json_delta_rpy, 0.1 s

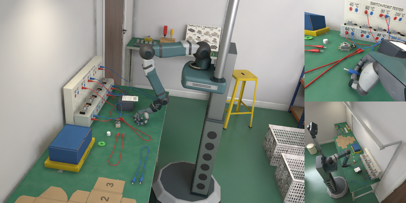R 387 164 797, 11 49 -86, 98 -21 0, 2, tips 17 34 106, 19 58 107, 6 45 66. Base. Camera 48 1718 1824, 15 -87 -47, -97 -21 8

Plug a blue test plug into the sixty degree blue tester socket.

{"arm": {"position": {"x": 0.6, "y": 0.2, "z": 0.4}, "rotation": {"roll": 3.8, "pitch": -1.0, "yaw": -2.4}, "grip": 0.00, "thumb": {"thumb_x": 0.4, "thumb_y": 1.1, "thumb_z": -0.6}, "index": {"index_x": -0.4, "index_y": -1.3, "index_z": -0.1}, "middle": {"middle_x": 0.0, "middle_y": 0.0, "middle_z": -1.0}}}
